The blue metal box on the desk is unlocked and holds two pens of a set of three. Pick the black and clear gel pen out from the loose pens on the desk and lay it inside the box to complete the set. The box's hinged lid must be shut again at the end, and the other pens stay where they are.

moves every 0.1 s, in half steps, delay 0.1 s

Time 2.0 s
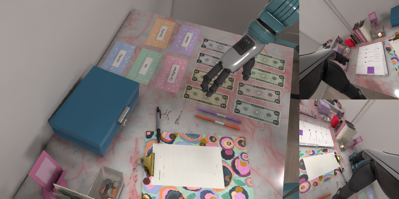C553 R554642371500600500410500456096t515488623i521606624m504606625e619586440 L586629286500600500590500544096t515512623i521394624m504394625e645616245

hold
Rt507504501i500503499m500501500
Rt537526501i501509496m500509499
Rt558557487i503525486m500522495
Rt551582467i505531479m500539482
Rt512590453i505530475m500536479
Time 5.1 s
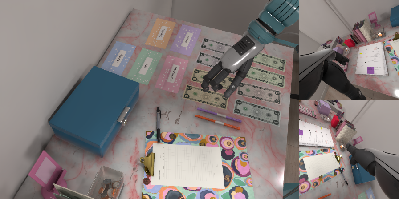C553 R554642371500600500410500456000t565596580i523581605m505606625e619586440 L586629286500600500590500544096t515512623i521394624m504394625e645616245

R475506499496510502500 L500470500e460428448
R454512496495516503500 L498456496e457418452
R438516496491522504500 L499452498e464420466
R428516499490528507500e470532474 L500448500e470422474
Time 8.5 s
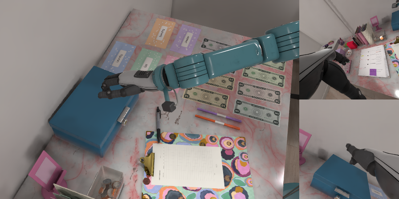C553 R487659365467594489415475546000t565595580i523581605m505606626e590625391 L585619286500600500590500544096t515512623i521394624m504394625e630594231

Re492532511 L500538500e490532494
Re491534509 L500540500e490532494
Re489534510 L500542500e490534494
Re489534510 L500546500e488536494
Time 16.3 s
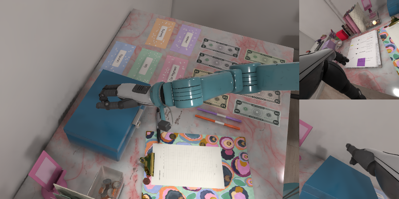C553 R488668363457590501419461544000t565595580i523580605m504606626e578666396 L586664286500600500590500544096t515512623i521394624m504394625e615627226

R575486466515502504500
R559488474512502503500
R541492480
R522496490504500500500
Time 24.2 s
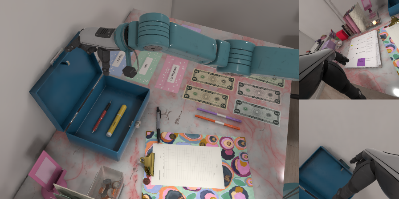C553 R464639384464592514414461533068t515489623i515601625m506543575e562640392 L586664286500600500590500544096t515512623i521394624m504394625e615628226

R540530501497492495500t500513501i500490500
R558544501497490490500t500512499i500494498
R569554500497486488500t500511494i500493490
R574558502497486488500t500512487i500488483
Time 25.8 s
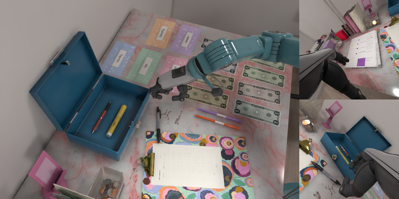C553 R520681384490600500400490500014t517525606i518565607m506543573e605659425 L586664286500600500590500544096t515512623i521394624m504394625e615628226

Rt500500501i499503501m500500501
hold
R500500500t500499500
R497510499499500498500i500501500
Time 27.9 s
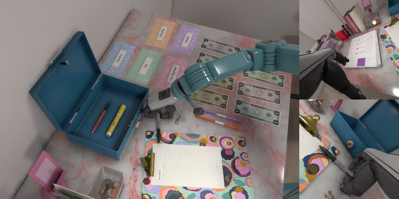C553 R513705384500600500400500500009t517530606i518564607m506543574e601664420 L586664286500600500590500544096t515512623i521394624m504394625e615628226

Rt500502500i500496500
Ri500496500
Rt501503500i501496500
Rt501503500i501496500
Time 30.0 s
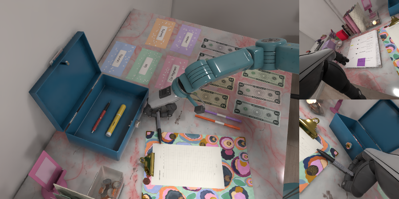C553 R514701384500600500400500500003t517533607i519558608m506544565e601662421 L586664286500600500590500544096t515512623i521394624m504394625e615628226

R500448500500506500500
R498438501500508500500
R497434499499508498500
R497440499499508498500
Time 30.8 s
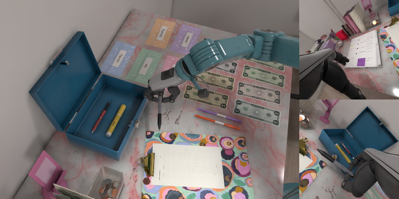C553 R514680384500600500400500508003t517533607i519558608m506544565e595655422 L586664286500600500590500544096t515512623i521394624m504394625e615628226

hold
R477500509500506500500
R453500518498512501500
R431498527496518502500
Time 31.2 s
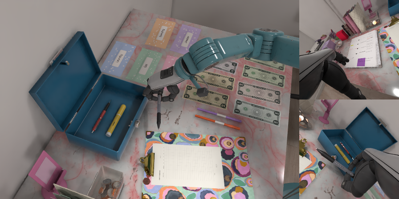C553 R510680385500600500401500511003t517533607i519558608m506544565e592654421 L586664286500600500590500544096t515512623i521394624m504394625e615628226

R418498533495522503500
R408498535495526503500
R406502536495526503500
R415514532497522504500
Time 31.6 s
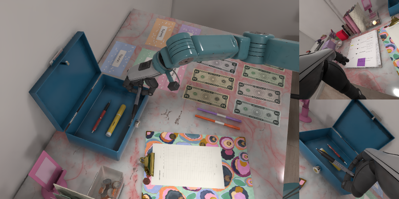C553 R493680392499600496404500528003t517533607i519558608m506544565e580653412 L586664286500600500590500544096t515512623i521394624m504394625e615628226

R430532529497518504500
R458548523499512503500
R483560515
R498564510
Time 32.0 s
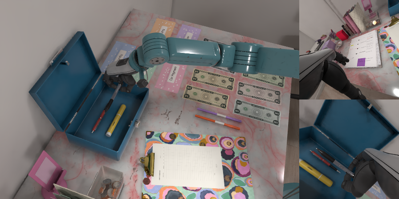C553 R480687397498600494408500538003t517533607i519558608m506544565e575654404 L585664286500600500590500544096t515512623i521394624m504394625e615628226

R501562506
R502552504
R502542504
R501532502
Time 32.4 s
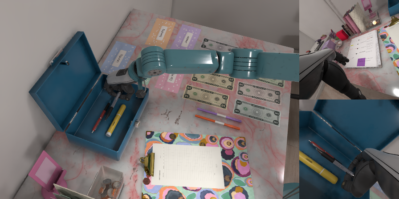C553 R480699398497600494408500538003t517533607i519558608m506544565e577658403 L586664286500600500590500544096t515512623i521394624m504394625e615628226

R501526502
R500516500
hold
hold
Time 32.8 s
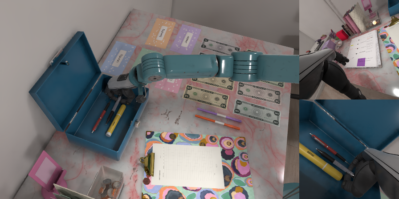C553 R481704399497600495408499538003t517533606i519558608m506544565e577659402 L586664286500600500590500544096t515512623i521394624m504394625e615628226

Rt500502499i500498499
Rt501500500i500499500
Rt500499500i500501500
Rt500498500i500502500
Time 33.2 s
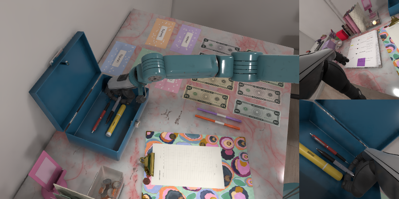C553 R481704399497600495408499538003t518533606i518559608m506544565e577659402 L586664286500600500590500544096t515512623i521394624m504394625e615628226

Rt500497500i500503500
Rt500496500i500503500
Rt500494502i499506500m500499503
Rt500495501i499506500m500499505
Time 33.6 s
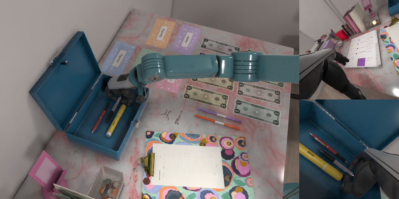C553 R481704399497600495408499538009t517529606i518562608m506544566e577659402 L586664286500600500590500544096t515512623i521394624m504394625e615628226

Rt500496500i499505500m500500506
Ri500501500m500500505
Rm500500504
R502500499t500501500i500499500
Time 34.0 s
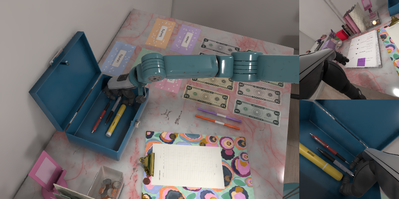C553 R481704399497600495408500538014t518526606i518566607m506543573e577659402 L586664286500600500590500544096t515512623i521394624m504394625e615628226

Rt500507498i501494498m500500499
R503500501t501512496i502490495m500500497
R503494501t501512496i502489495
R503480501t500497502i499504502m500500502
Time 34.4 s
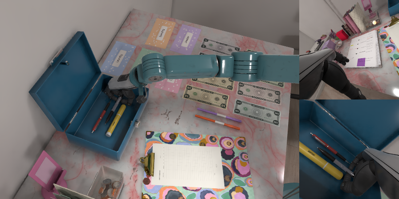C553 R481703398497600495408500538002t518534604i519559605m506543571e577659403 L586664286500600500590500544096t515512623i521394624m504394625e615628226

R500462500t499494503i498507504m500500502
R496444495t499492503i498508503m500500502
R494430492501500502500t499497501i499503501m500500501
R494418487503500505500t500499500
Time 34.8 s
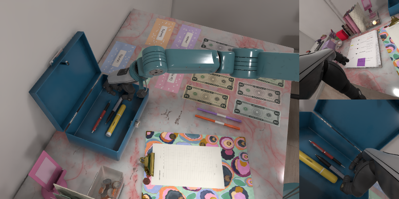C553 R481693398496600495408499538012t517528607i517567608m506543573e576656404 L586664286500600500590500544096t515512623i521394624m504394625e615628226

R492408484508500512500t500501500m500500501
R488404479512500521500i500499500
R486404476516500528500e498482510
R486404476517498532500
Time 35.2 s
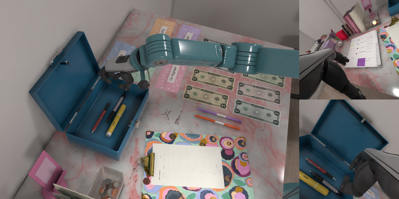C553 R478673394482598503409483538011t517528607i517566608m506543574e575652406 L586664286500600500590500544096t515512623i521394624m504394625e615627226

R486406476517498532500
R486410476517498532500
R488424479515498526500
R491444486511498519500
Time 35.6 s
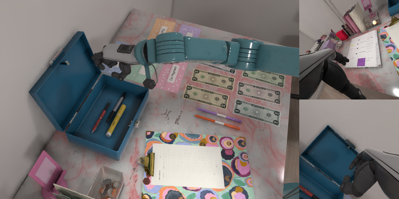C553 R474653389461591514415459533011t517528607i517566608m506543574e574650405 L586664286500600500590500544096t515512623i521394624m504394625e615627226

R494464492506498513500
hold
R500498500501500502500
hold
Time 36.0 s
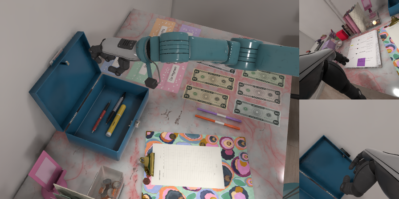C553 R473649388456588516417453531011t517528607i517566608m506543574e573649405 L586664286500600500590500544096t515512623i521394624m504394625e615627226

R500500500
Rt500499501i500501502m500500501
Rt501494508i499509510m499501509
Rt501479517i498523517m498513534
Rt500467516i501531514m498544548
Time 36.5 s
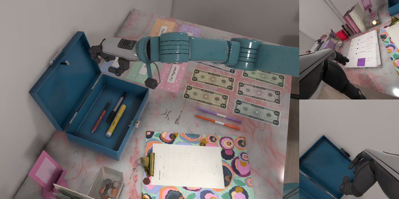C553 R473649388456588516417453531023t518522615i516576619m506544586e573649405 L586664286500600500590500544096t515512623i521394624m504394625e615627226

Rt499470509i505528505m499558540
Rt498478500i502516499m499551518
Rt498490498i504507498m500526502
Rm500510499
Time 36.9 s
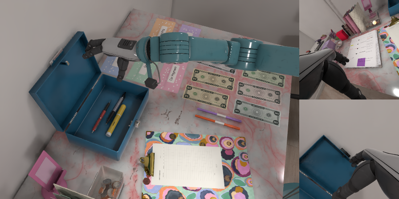C553 R473649388456588516417453531096t516490624i519605624m504603626e573649405 L586664286500600500590500544096t515512623i521394624m504394625e615627226

hold
R496498500501500502500t499509501i501497500m500495500
R486496498504500509500t499515501i500492500m500489500
R475492494505500515500t500515501i500492500m500489500
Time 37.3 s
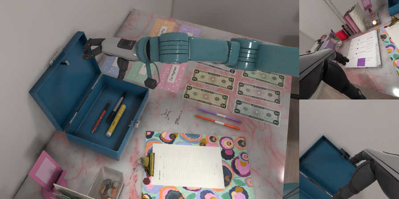C553 R472648388454587517419450530088t515496624i521598627m504600626e573649405 L586664286500600500590500544096t515512623i521394624m504394625e615627226

R472492491506500517500t500512500i500494499m500489500
R470490492506500517500t500512500i500493499m500488500
R468490493507500519500t500513500i500491499m500488500
R468490493507500519500t500513500i500490500m500488500
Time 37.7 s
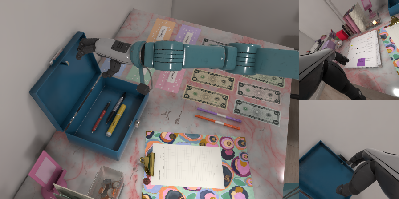C553 R465646387443580521426439528059t515512624i521587626m504586626e571651401 L586664286500600500590500544096t515512623i521394624m504394625e615627226

R470490492509500518500t500510500i500489500m500488500
R470490492507500519500t500508500i500488500m500488500
R468490493507500519500t500502500i500489500m500494500
R468490493507500519500t500502500i500494500m500495500
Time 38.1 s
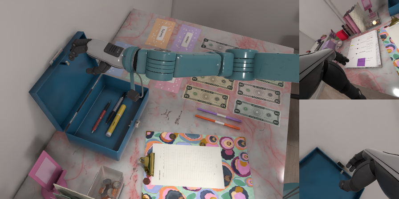C553 R458643385433570525434429525036t515522625i521573626m504572626e569652396 L586664286500600500590500544096t515512623i521394624m504394625e615627226

R469490495507500519500t500502499m500498499
R471492494507500519500t501512497i500493498m500494498
R473492495506500517500t500499500i500499500m500499500
R481494493505500511500t500506499i500494499m500497500
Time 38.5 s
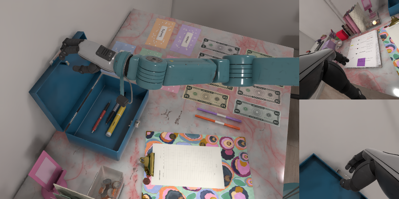C553 R451641384425559528444420521024t516528623i521567625m504568624e567653391 L586664286500600500590500544096t515512623i521394624m504394625e615627226

R492496497503500505500t499496502i500503501m500502501
R497498499t500498501
Rt500496501
Ri500501500
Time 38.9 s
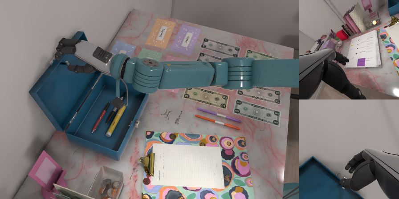C553 R450640384423557529446418520029t515525624i521570625m504570625e567653390 L586664286500600500590500544096t515512623i521394624m504394625e615627226

R495504503
R484510508502500504500
R474514510503500505500
R470516512503500505500
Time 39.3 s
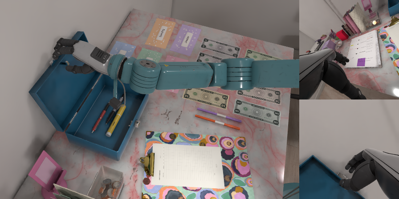C553 R447642385422556529448417519030t515524625i521569625m504570625e566652388 L586664286500600500590500544096t515512623i521394624m504394625e615627226

R474516510503500505500
R483520506
R492522502
R498522501
